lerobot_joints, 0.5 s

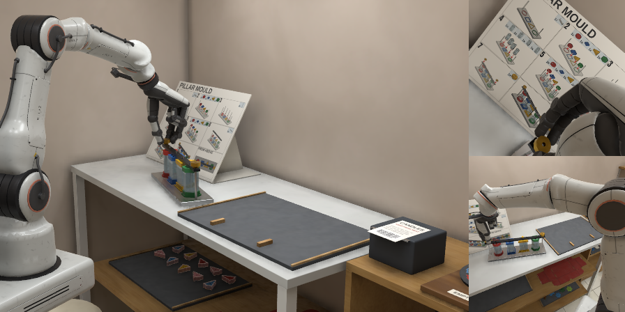R joints -8 11 95 -31 47 20, 702 64 928, -1 1 -100, 97 -24 -1, 19, tips 21 47 176, 34 87 178, 9 87 178, -14 61 80, -31 60 73. Torso joints 339. Base. Camera -880 -1125 1350, 84 49 -24, 51 -86 0
{"j1.pos": -8.0, "j2.pos": 11.4, "j3.pos": 94.9, "j4.pos": -31.5, "j5.pos": 47.3, "j6.pos": 20.5, "grip.pos": 14, "thumb_x.pos": 20.8, "thumb_y.pos": 46.9, "thumb_z.pos": 176.4, "index_x.pos": 33.8, "index_y.pos": 87.4, "index_z.pos": 178.0, "middle_x.pos": 8.9, "middle_y.pos": 87.1, "middle_z.pos": 177.9, "ring_x.pos": -14.5, "ring_y.pos": 60.6, "ring_z.pos": 79.7, "little_x.pos": -31.4, "little_y.pos": 59.7, "little_z.pos": 72.7, "t1.pos": 339.5, "forward.pos": 0.0, "left.pos": 0.0, "turn_left.pos": 0.0}

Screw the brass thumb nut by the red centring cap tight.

{"j1.pos": -16.5, "j2.pos": 22.0, "j3.pos": 80.6, "j4.pos": -61.7, "j5.pos": 83.4, "j6.pos": 60.8, "grip.pos": 3, "thumb_x.pos": 23.2, "thumb_y.pos": 55.9, "thumb_z.pos": 174.3, "index_x.pos": 32.8, "index_y.pos": 83.5, "index_z.pos": 176.8, "middle_x.pos": 8.6, "middle_y.pos": 83.3, "middle_z.pos": 176.2, "ring_x.pos": -15.1, "ring_y.pos": 61.5, "ring_z.pos": 79.2, "little_x.pos": -30.6, "little_y.pos": 59.2, "little_z.pos": 72.9, "t1.pos": 339.5, "forward.pos": 0.0, "left.pos": -0.1, "turn_left.pos": 0.0}
